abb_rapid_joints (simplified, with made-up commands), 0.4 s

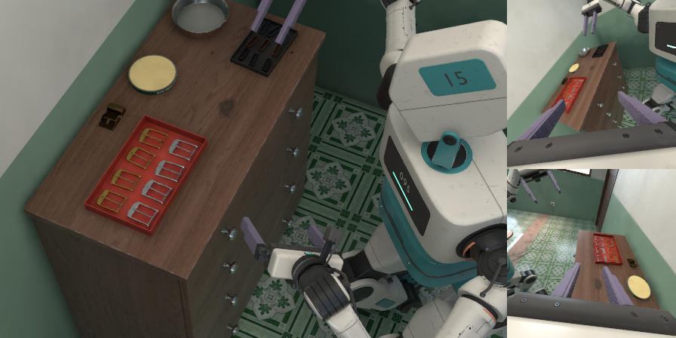R joints 100 117 -54 106 -45 91 -35, 294 -448 1086, 64 50 -59, 64 -76 5, 54. L joints 76 34 -31 99 -68 89 -45, 436 45 1086, 1 -85 -53, -91 21 -35, 128. Torso joints 211. Camera 744 803 2495, -18 -53 -83, -95 31 1
T_ROB_R: MoveAbsJ [100.5,116.6,-53.8,105.7,-44.7,91.3,-34.7], v10, fine, tool0;
T_ROB_R: g_MoveTo 54.1;
T_ROB_L: MoveAbsJ [76.4,34.1,-31.4,98.6,-68.4,88.8,-45.0], v10, fine, tool0;
T_ROB_L: g_MoveTo 128.0;
Set_torso [210.8];

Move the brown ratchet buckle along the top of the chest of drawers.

T_ROB_R: MoveAbsJ [92.7,104.4,-56.9,97.4,-55.8,85.8,-39.5], v300, fine, tool0;
T_ROB_L: MoveAbsJ [76.4,34.1,-31.4,98.5,-68.4,88.9,-45.0], v10, fine, tool0;
